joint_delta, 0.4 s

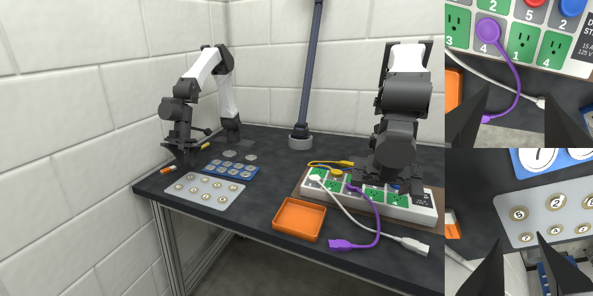R joints 2 11 106 41 89 2, 424 -283 61, 36 3 -93, -2 100 3, 48. L joints 1 30 72 83 90 2, 397 294 101, -10 0 -100, -3 100 0, 75. Camera 1014 252 455, -77 -50 -40, -52 85 -7

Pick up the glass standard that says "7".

R505556447401499492500
